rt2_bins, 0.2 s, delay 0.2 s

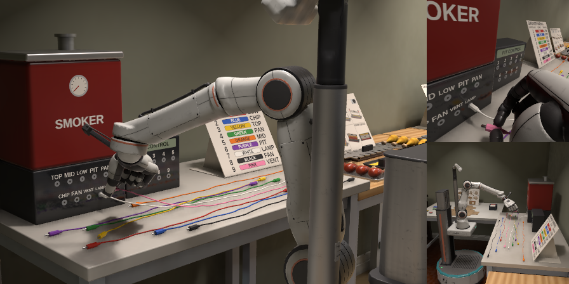R 720 44 89, 53 8 -85, 42 -89 18, 0, tips 25 51 155, 27 77 157, 9 64 89, -14 61 80, -31 59 72. Base. Camera -615 939 522, 71 -68 -18, -69 -72 0

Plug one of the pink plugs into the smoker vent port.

0 139 127 119 120 124 93 254 128 128 128 128 128 128 128 128 128 128 128 128 128 128 128 128 128 128
